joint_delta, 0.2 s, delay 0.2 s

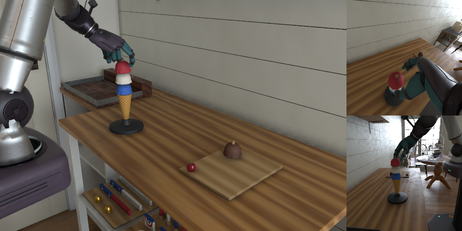R joints -6 26 46 98 113 -72 -31, 533 229 265, 41 21 -89, 43 -90 -1, 70, tips 17 4 124, 24 88 125, 7 91 125, -10 40 60, -21 39 54. Torso joints 683. Camera -143 -670 493, 68 64 -36, 69 -73 -1

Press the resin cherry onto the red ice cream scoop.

R588374500650569550547494t499503500i500498500m499495500r500500504l501500504
